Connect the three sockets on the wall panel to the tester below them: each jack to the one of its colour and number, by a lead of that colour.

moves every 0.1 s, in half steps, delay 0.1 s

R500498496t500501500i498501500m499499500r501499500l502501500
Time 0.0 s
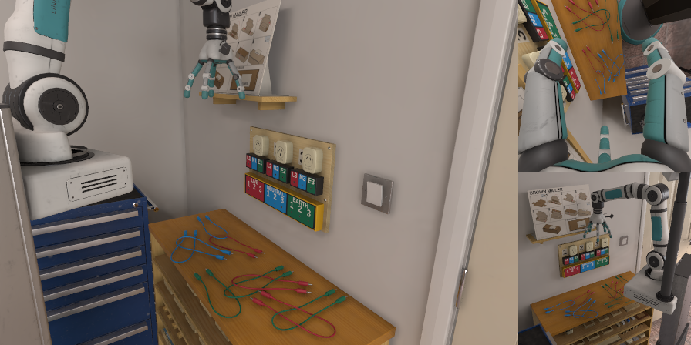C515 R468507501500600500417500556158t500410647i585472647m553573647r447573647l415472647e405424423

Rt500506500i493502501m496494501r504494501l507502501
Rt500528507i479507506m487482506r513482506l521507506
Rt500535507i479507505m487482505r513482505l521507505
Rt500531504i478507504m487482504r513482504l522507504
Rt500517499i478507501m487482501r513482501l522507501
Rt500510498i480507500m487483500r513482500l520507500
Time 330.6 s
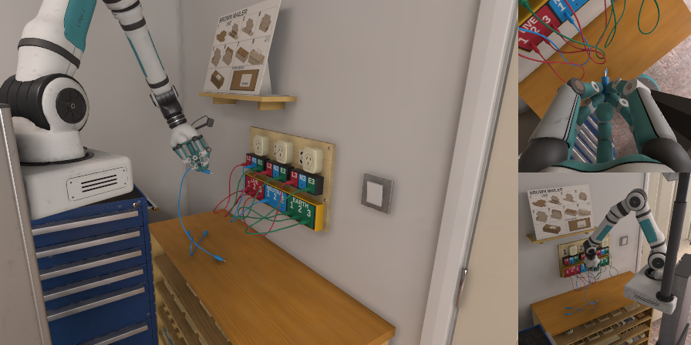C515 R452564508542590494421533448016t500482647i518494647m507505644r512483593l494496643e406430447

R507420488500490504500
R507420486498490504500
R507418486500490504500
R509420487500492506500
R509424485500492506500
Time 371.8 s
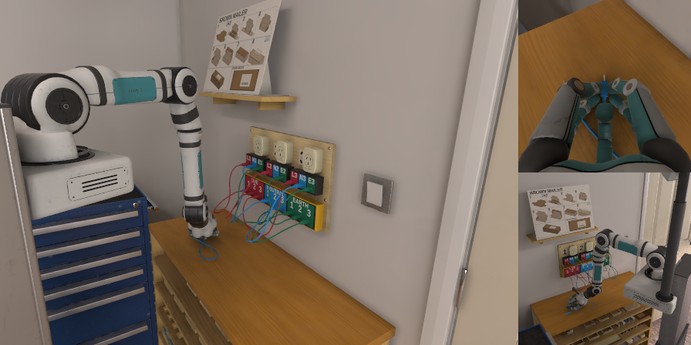C515 R449643549501565576558562447021t500482647i517495647m509514646r512483593l484495647e440501488

R500508496
R500504496l499501500
Rm498502502l497503501
Rm497504502l496505501
Rm491495499l508508498
Rm486487488l516509489
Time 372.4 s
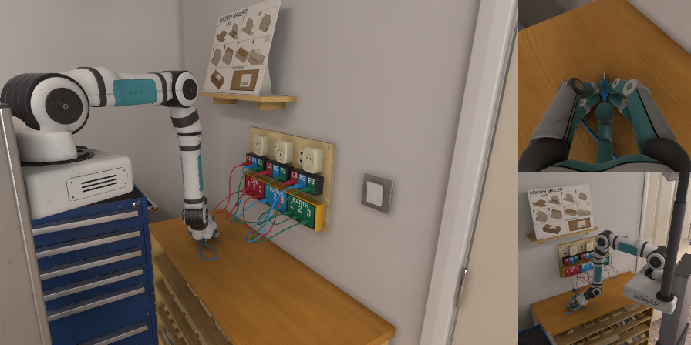C515 R449645549501564576558562447020t500482647i517495647m510511647r512483593l486494646e440504488

Rm488488489l514507490
Rm492494493l507505495
Rm492496495l506506496
hold
hold
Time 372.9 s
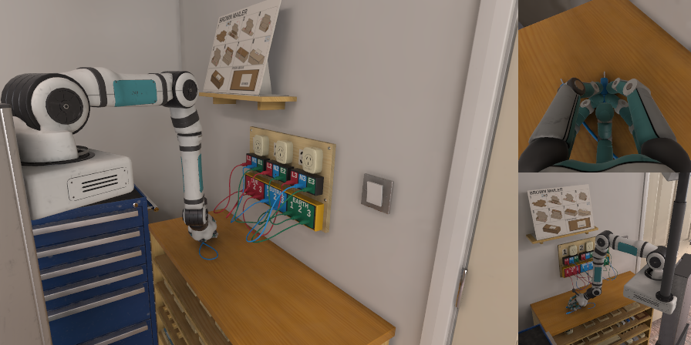C515 R449645549501565576558562447015t500482647i517495647m505506644r512483593l491497644e440504488

hold
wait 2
R502496498
R502494498
R500490498
R500486498
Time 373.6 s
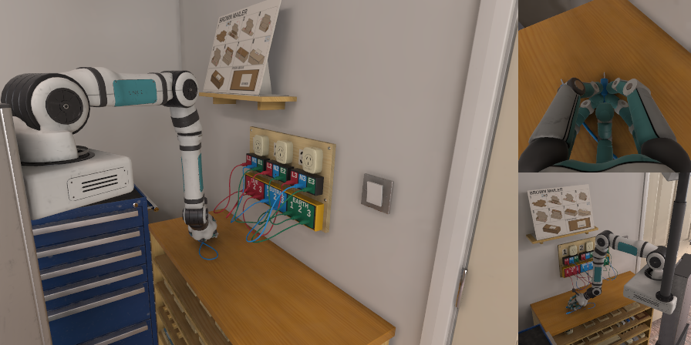C515 R449645549501565576558561447016t500482647i517495647m505507644r512483593l491498644e440503488

R500480498
R500476496
R500472498
R502474498
R500482498
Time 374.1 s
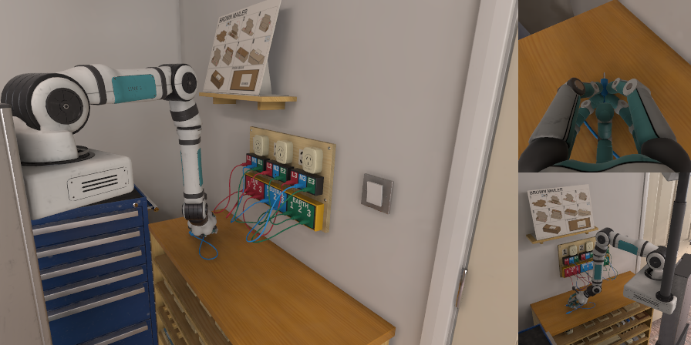C515 R449640549501565576558561447016t500482647i517495647m505507644r512483593l491498644e440498487

hold
hold
hold
R502492496
R502482496
